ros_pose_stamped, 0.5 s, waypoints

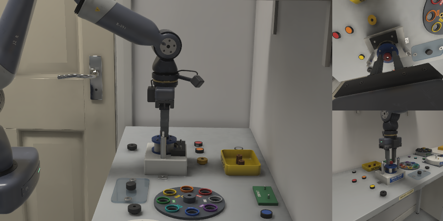R 516 59 952, -1 0 -100, -4 -100 0, 28. Camera 499 -1178 1340, 2 96 -26, 100 -1 1
pose: {position: {x: 0.5162, y: 0.0592, z: 0.9515}, orientation: {x: -1.000, y: 0.019, z: 0.005, w: 0.001}}
gripper: {position: 0.0282}

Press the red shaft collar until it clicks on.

pose: {position: {x: 0.5159, y: 0.0594, z: 0.9604}, orientation: {x: -1.000, y: 0.019, z: 0.005, w: 0.001}}
gripper: {position: 0.0278}
